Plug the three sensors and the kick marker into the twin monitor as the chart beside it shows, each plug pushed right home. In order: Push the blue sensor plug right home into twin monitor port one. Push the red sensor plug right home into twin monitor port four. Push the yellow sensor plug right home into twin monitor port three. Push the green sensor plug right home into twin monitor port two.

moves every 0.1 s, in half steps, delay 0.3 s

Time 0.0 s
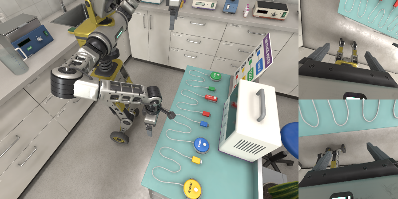C552 R500664343500600500474500403110e433582336 L528596455500600500474500403110e504553522

hold
B499500496
B495500487
B491500473
R497500498 B486500460
R497500498 B483501449
L499500497 B479501440
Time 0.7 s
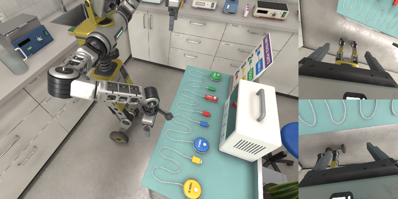C552 R493664341500600500471500404110e427582336 L526596451500600500471500404110e505553519

L498500499 B477502432
B475502427
R497500501 B475502425
L500500500 B475501426
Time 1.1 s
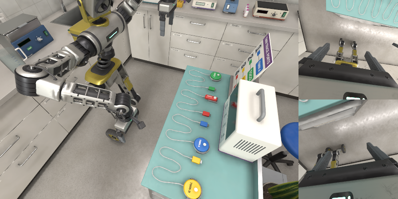C552 R462664334500600500454500411110e396582341 L514596436500600500454500411110e505554507

B476502429
B478502434
R502498501 B480501442
B484500452
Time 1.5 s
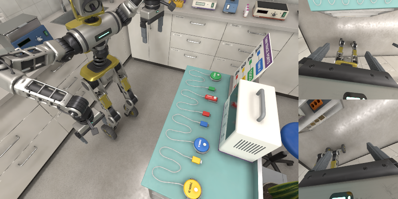C552 R422664334500600500435500424110e359582355 L496596422500600500435500424110e503553492

B488500463
R503500499 L503500499 B492501475
L503500502 B496500488
R504500500 L503500502 B504500497
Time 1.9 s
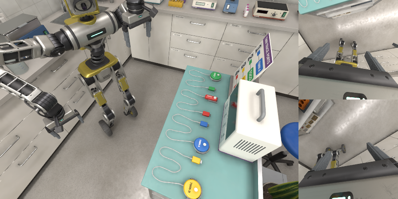C552 R396664338500600500425500434110e337582369 L482596414500600500425500434110e500553483

B516500499
B529500497
B541500495
B550500494
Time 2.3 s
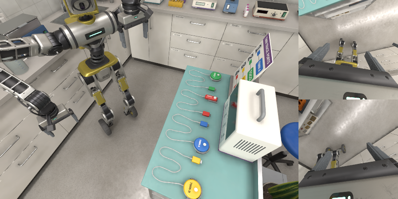C552 R394663338500600500423500436110e336582370 L482596412500600500423500436110e502553480

B557499493
B561499493
B563500493
B562500493
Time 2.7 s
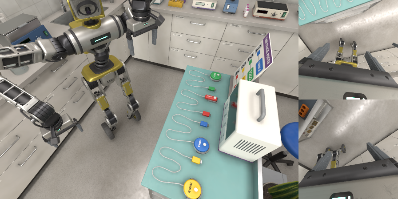C552 R405663322500600500422500437110e347582355 L494596394500600500422500437110e515553462

R500500500 B558500493
L499500502 B552499494
B543499495
B531500496
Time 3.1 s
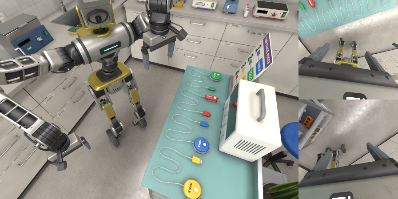C552 R419664300500600500421500439110e362582335 L510596371500600500421500439110e532554439

B519500498
hold
hold
hold
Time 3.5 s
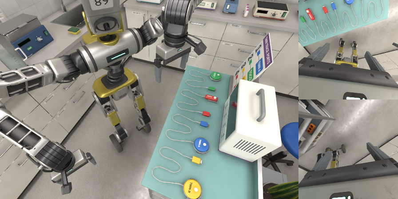C552 R427664288500600500420500440110e370582324 L518596358500600500420500440110e540554426

hold
hold
hold
hold
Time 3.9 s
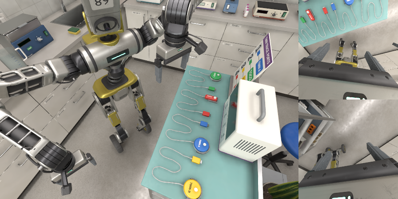C552 R426664289500600500420500440110e369582324 L517596359500600500420500440110e540554426

L512520500497496496495
L526542499495490493485
L539566499491486488500
L549582498488482484490e524512523
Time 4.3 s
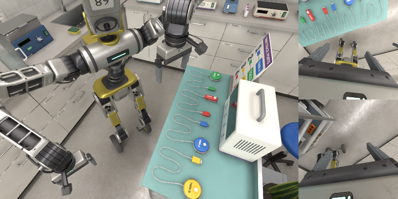C552 R426664289500600500420500440110e369582324 L518598358501600499421501439106e541554426

L556592499486478483500e522514522
L558592498485478482490e521516516
L558592498485480482500e520518509
L556592499486480483490e516516500
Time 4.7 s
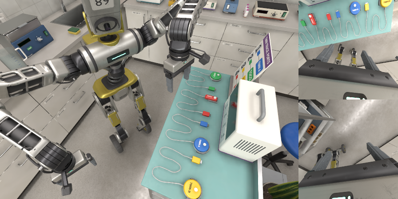C552 R426664289500600500420500440110e369582324 L529615358512599492430503429085e546557430

L556594499486478483500e522528494
L557592500486478483490e538552489
L559592501486480483500e545568489
L557592500485480482492e540572486
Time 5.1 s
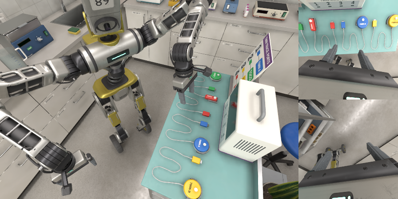C552 R426664289500600500420500440110e369582324 L541635358527595485443503418065e551562431

L551586499486480483500e536574486
L545574498490484485500e526562487
L533552498494490490500e515544490
L520530497496496495500e512530500
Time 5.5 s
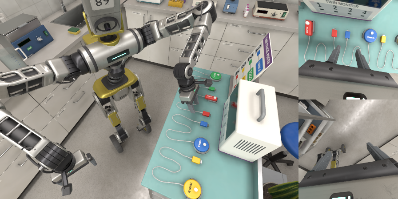C552 R426664289500600500420500440110e369582324 L553655358541589481456501410047e559577428

L508512498e508520502
L504506500e505512503
Le503508502
hold
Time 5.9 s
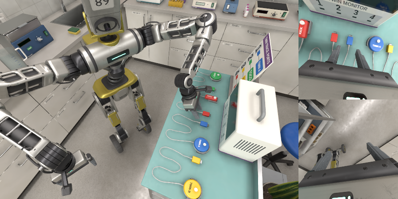C552 R426664289500600500420500440110e369582324 L558663357546587480460500408047e562585427

hold
hold
L509516491500498500500
L520536484
L531556478500498500500
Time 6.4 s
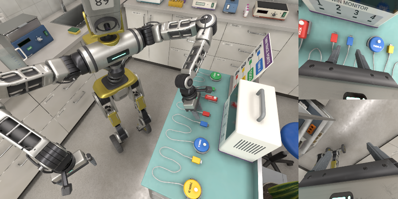C552 R426664289500600500420500440110e369582324 L558663357546587480460500408047e563586427

L534564476500498500500
L529556482
L522540489
L512520495500500500500e502520497
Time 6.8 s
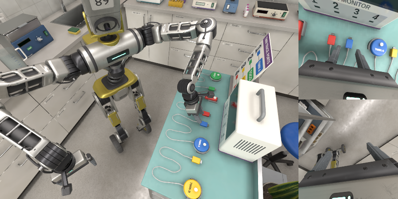C552 R426664289500600500420500440110e369582324 L563672353546587481462500408047e563592422

Le502510501
L500500500
hold
L500500500500500500460
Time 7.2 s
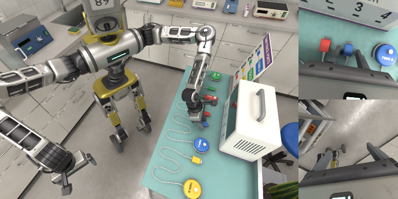C552 R426664289500600500420500440110e369582324 L567680351546587481462500407047e563596421

L500500500500500500460
L500500500500500500460
L500500500500500500490
L500496500500500500490
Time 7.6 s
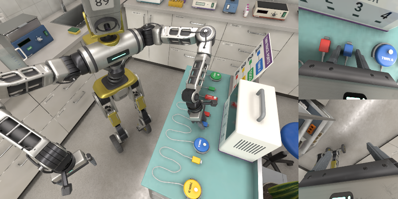C552 R426664289500600500420500440110e369582324 L567680351546587481462500407025e563596421

L500478500500500500490
L501460503
L505454512
L510458526
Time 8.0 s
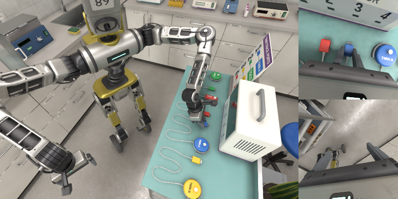C552 R426664289500600500420500440110e369582324 L567678351546587481462500407025e563595421

L521474548
L530490569e522506579
L537498585e523520598
L540500589e517522604
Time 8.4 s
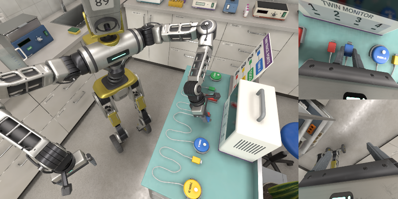C552 R426664289500600500420500440110e369582324 L570669357546587481462500407025e565591430

L537502573e510524593
L533504551e503524564
L541510521e501518531
L548512497
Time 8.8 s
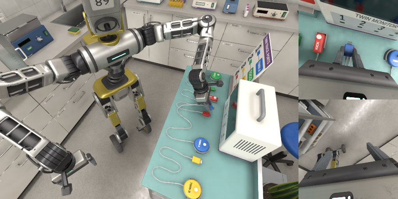C552 R426664289500600500420500440110e369582324 L578669375546587481462499408025e569596451

L539510488
L526504490
L515500494
L506500497
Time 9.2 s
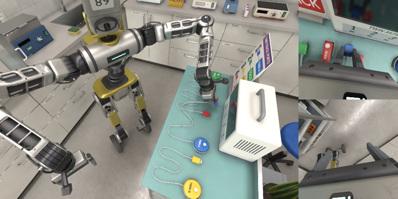C552 R426664289500600500420500440110e369582324 L587671376546587481462500407025e569599454

hold
hold
hold
L511500497
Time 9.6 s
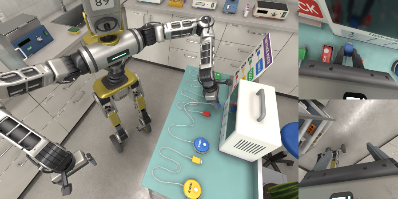C552 R426664289500600500420500440110e369582324 L589671375546587481462500407025e569599453

L521500491
L522500489
L518500492
L517500494
L517500494
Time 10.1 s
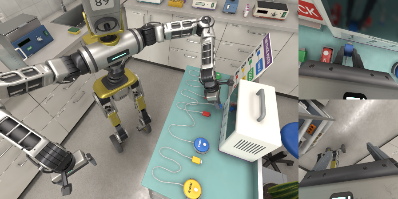C552 R426664289500600500420500440110e369582324 L592671374546587481462500407025e569599452

L521500491
L524500490
hold
hold
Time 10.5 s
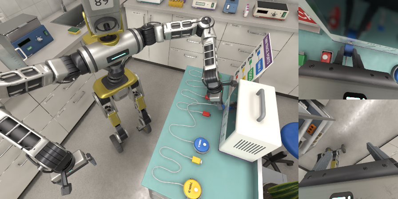C552 R426664289500600500420500440110e369582324 L594671373545587482462500407025e569599451

L506500497
L500500500
L497500501
hold
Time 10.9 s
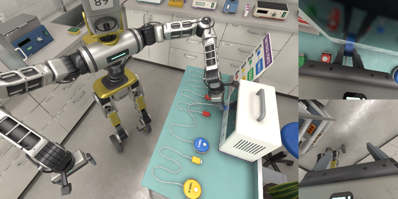C552 R426664289500600500420500440110e369582324 L595671373545587482462500407025e569599451

hold
L500500500500500500521
L498498499
L492484502
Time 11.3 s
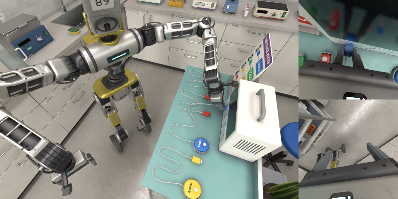C552 R426664289500600500420500440110e370582324 L595671373546587481462500407025e569599451

L483470506
L473464508
L461468504
L445484496
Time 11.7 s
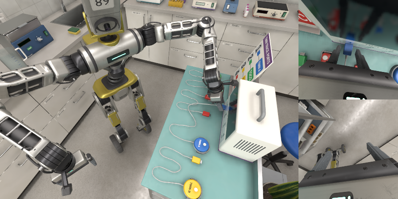C552 R426664289500600500420500440110e369582324 L593668374546587481462500407046e569598453

L430496490
L419502485e499488465
L419504485e497484460
L435504489
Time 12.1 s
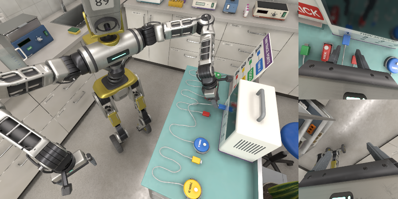C552 R426664289500600500420500440110e369582324 L581664373546587481462500407046e569596452

L457506492500502500500
L481512494
L496514495
L502510497
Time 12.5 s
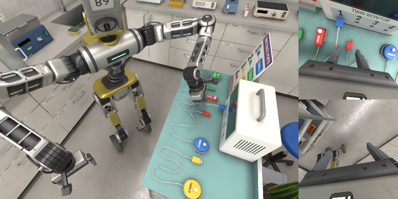C552 R426664289500600500420500440110e369582324 L567665371547586481462500408046e568594444

hold
hold
L500502500
hold
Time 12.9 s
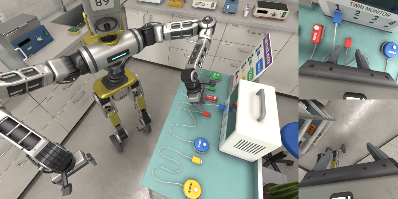C552 R426664289500600500420500440110e369582324 L567667370546586481462500408046e568595443

hold
L508512498
L517528494
L524544490500498500500
L526550490
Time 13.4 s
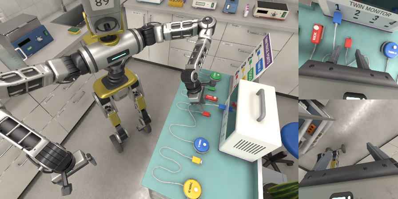C552 R426664289500600500420500440110e369582324 L567667370546587481462500408046e568595443

L523542492
L516530493
L509516496
hold
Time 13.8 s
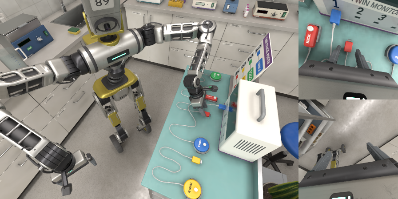C552 R426664289500600500420500440110e369582324 L572677368546587482463500407046e569600440

hold
hold
hold
hold
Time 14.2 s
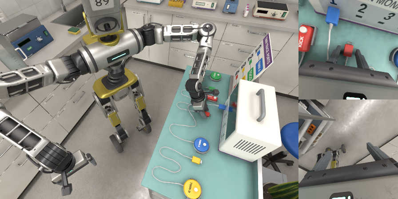C552 R426664289500600500420500440110e369582324 L574680367546587481462500407046e569601440

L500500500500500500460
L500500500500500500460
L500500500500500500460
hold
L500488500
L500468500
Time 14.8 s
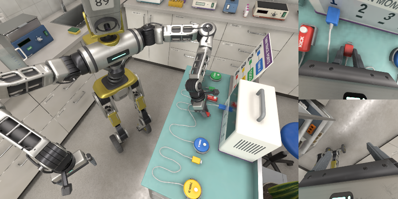C552 R426664289500600500420500440110e369582324 L574680367546587481462500407025e569601440

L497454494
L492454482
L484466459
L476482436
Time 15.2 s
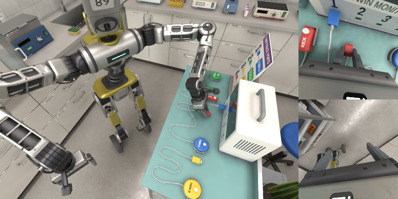C552 R426664289500600500420500440110e369582324 L574675367546586481462500407025e569599441

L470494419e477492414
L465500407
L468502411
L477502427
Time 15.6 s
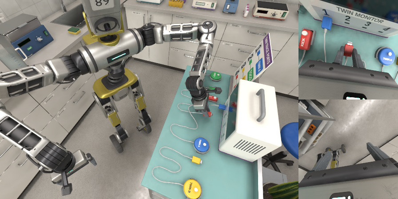C552 R426664289500600500420500440110e369582324 L570669357546587481462500407025e566596428

L497504448
L525510464
L539512476
L534508485
